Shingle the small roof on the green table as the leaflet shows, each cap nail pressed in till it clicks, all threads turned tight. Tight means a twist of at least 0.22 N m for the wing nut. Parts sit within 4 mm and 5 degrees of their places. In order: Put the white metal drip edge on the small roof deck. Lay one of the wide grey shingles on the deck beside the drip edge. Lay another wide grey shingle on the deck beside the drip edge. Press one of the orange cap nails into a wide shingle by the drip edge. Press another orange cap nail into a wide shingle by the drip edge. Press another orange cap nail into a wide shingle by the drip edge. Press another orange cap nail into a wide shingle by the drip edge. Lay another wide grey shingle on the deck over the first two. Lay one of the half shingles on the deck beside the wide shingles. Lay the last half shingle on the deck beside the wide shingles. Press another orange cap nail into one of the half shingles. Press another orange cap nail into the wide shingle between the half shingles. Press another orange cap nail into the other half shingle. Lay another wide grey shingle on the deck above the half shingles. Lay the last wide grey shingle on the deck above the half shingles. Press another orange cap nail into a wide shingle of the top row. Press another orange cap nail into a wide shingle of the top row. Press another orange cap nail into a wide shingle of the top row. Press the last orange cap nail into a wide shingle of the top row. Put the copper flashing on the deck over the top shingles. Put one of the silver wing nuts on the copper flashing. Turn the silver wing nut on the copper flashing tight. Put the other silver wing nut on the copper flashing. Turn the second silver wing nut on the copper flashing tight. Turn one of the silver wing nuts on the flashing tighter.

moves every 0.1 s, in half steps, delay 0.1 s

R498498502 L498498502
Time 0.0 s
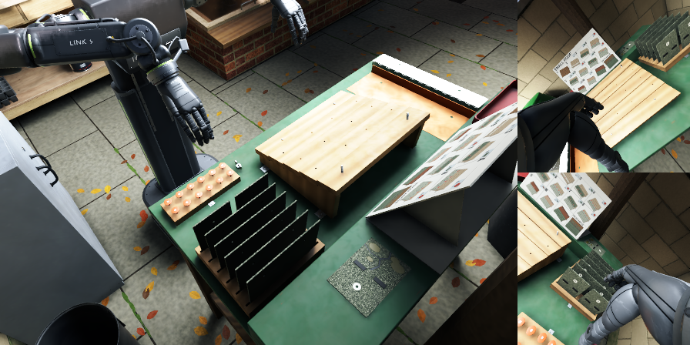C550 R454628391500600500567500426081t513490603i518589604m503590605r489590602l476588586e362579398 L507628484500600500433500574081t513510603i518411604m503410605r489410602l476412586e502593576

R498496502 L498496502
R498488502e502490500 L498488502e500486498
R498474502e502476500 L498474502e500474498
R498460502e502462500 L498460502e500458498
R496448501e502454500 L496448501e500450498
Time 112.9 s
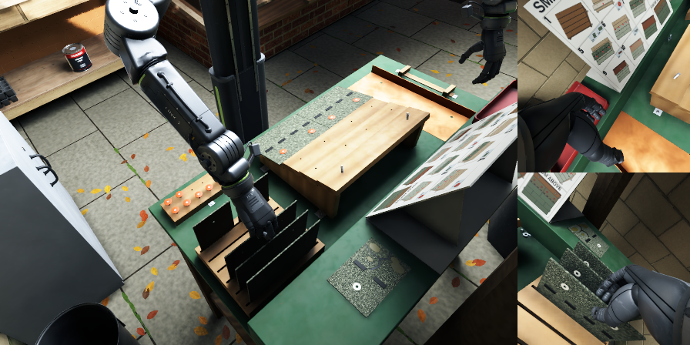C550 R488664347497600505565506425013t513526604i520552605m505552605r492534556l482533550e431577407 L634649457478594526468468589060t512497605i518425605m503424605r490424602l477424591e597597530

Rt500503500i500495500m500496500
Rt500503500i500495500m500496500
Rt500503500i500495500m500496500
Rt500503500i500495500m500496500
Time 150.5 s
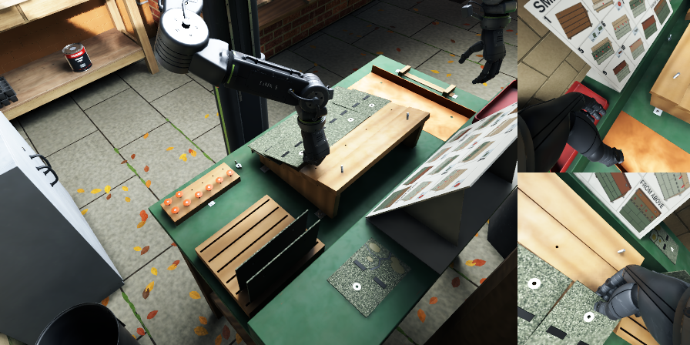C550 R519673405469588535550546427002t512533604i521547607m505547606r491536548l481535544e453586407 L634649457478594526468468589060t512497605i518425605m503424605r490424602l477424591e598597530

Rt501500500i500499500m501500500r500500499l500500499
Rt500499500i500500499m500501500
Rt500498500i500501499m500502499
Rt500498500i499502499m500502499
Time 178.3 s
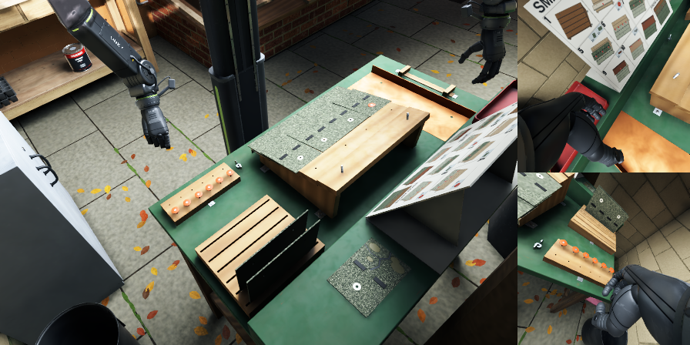C550 R412673432492599507535510407005t514527591i515552592m505536562r491534555l482533550e390556435 L634649457478594526468468589060t512497605i518425605m503424605r490424602l477424591e597597529

R405500606516500512500
R405500606516500512500
R405500606515500514500e507522489
R405500604515500514500e510536484 Le498500500
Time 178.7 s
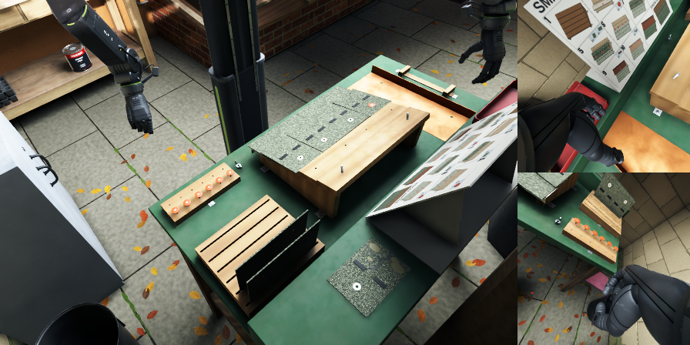C550 R398673447486598515534519408005t514527591i515552592m505536562r491534555l482533550e390558434 L634649457478594526468468589060t512497605i518425605m503424605r490424602l477424591e597597529

R405500606515500514500e509546486
R406500606516500512500e506554493
R406500606516500512500e502560502
R409500603516500512500e497562512
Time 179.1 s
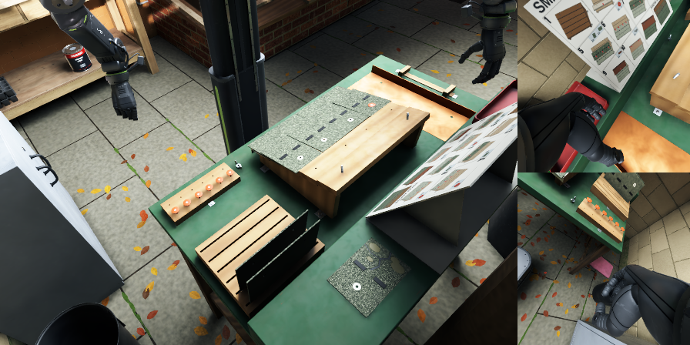C550 R381673465479595523533529410005t514527591i515552592m505536562r491534555l482533550e391567433 L634649457478594526468468589060t512497605i518425605m503424605r490424602l477424591e597597529

R413500597515500514500e494558519
R429500578512500511500e491544523
R450500558508500508500e491530521
R472500533
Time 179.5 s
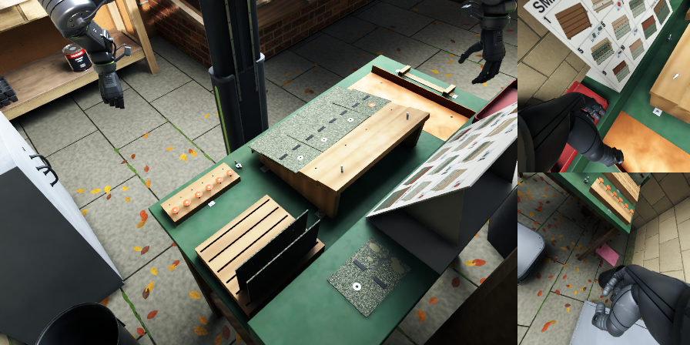C550 R367673480474592531531538413005t514527591i515552592m505536562r491534555l482533550e390576436 L634649457478594526468468589060t512497605i518425605m503424605r490424602l477424591e597597529

hold
hold
R500500502
hold
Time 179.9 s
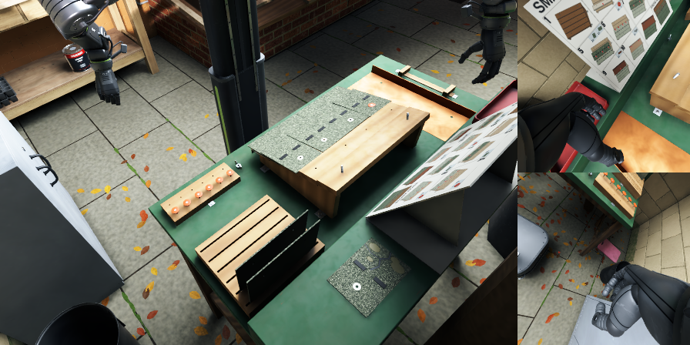C550 R365673483473591532530540413005t514527591i515552592m505536562r491534555l482533550e389576437 L634649457478594526468468589060t512497605i518425605m503424605r490424602l477424591e597597529

hold
R512496494500498500500 L493496515498502498500e507500524
R526490483498494498500 L485492531495502497500e514500554
R553482465497488495500 L470486559491504494500e518504600
R577474450495484493500 L456480585487506493500
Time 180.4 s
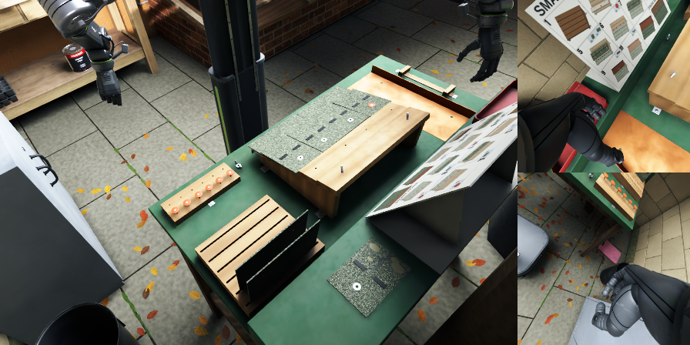C550 R368672480472591531533539414005t514527591i515552592m505536562r491534555l482533550e390573436 L632648460480595524468471590060t512497605i518425605m503424605r490424602l477424591e599597537

R594470437496480491500 L446476605484510490500
R604466431494478488500 L437474615484512490500
R606466428495476487500 L434472620484512490500
R609466424495476487500 L434472622484512490500
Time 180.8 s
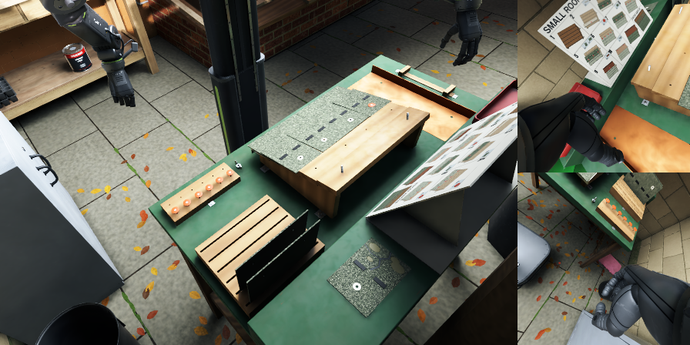C550 R385666468474593525545535418005t514527591i515552592m505536562r491534555l482533550e392560431 L623644478489598516472482594060t512497605i518425605m503424605r490424602l477424591e599595564

R609466424495476487500 L434472620482510490500
R609466424495476487500 L432472618484512490500
R607464424495476487500 L435472615484512490500
R607464424495478487500 L439474605485512493500
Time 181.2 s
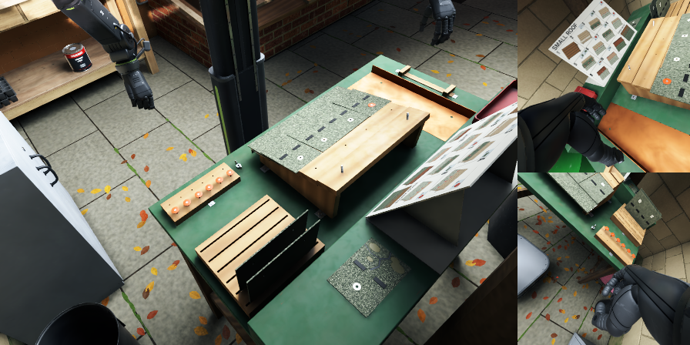C550 R404661455477595519558529424005t514527591i515552592m505536562r491534555l482533550e395546430 L612640498497600506477493597060t512497605i518425605m503424605r490424602l477424591e596577589

R609464424495478487500 L450478585487508495500
R609466424495476487500 L462484559492506498500
R610466422495476487500 L478490534
R608466422495476487500
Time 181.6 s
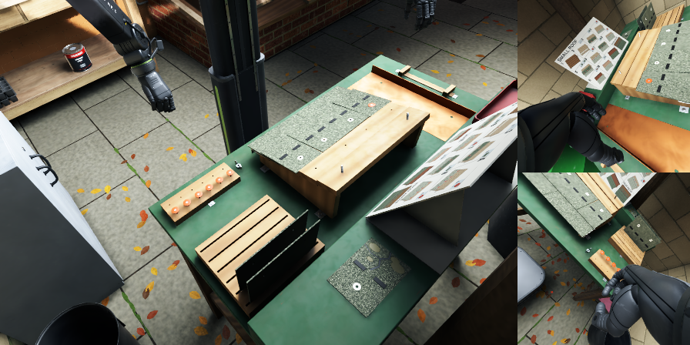C550 R422655442481597514570523432005t514527591i515552592m505536562r491534555l482533550e398537431 L605637509500600500481500598060t512497605i518425605m503424605r490424602l477424591e592556596

R610464422495476487500
R609464424494476488500
R609464426492478488500
R609466426493478486500e528490476 L498500502498500500500
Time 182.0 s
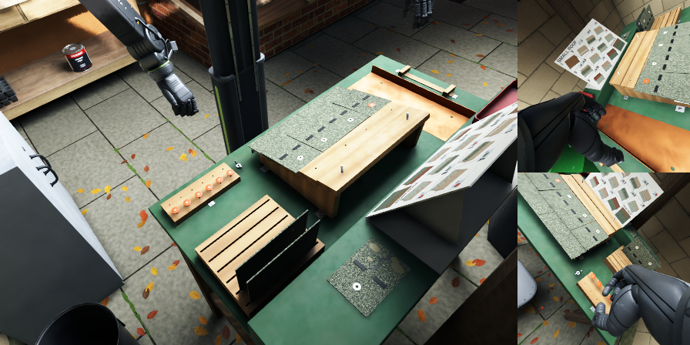C550 R443649427486599508581516443005t514527591i515552592m505536562r491534555l482533550e401533429 L605637509500600500481500598060t512497605i518425605m503424605r490424602l477424591e592555596

R607466424495478487500
R607466424495476487500
R608466422495476487500 L500498502500500500500
R609466424493478486500 L500498502
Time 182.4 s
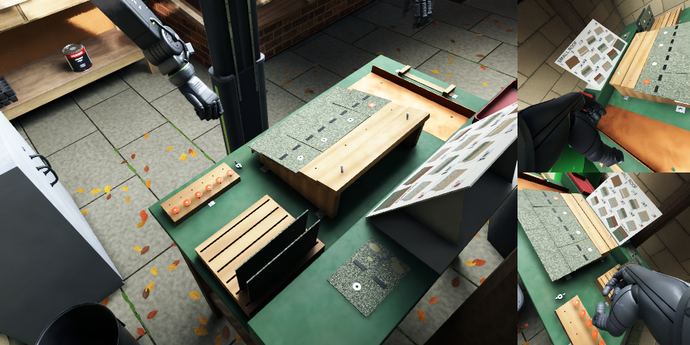C550 R459644416491600505588510454005t514527591i515552592m505536562r491534555l482533550e408532424 L605637509500600500481500598060t512497605i518425605m503424605r490424602l477424591e592555596

R605466427495478487500
R597468432494480488500
R578474446496484491500
R556482461495488493500
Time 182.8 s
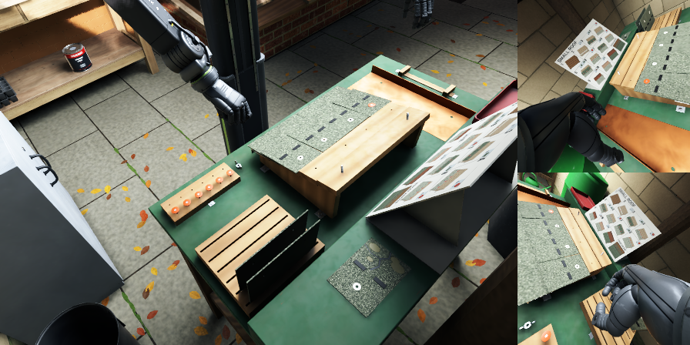C550 R476639404497600501594504465005t514527591i515552592m505536562r491534555l482533550e416532419 L605637509500600500481500598060t512497605i518425605m503424605r490424602l477424591e592555596

R530490478497494493500
R512494490
hold
hold
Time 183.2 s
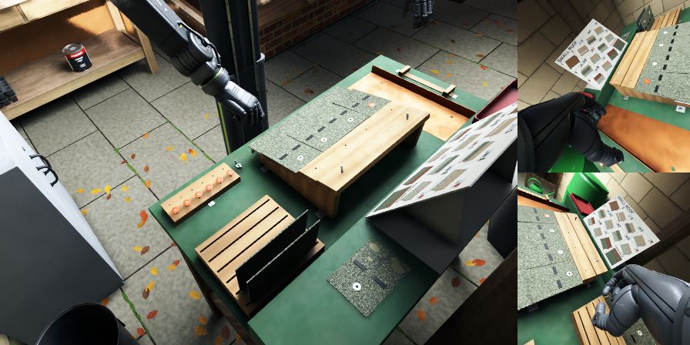C550 R481637401499600500595501467005t514527591i515552592m505536562r491534555l482533550e417533418 L605637509500600500481500598060t512497605i518425605m503424605r490424602l477424591e592555596

hold
hold
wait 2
R496500501
hold
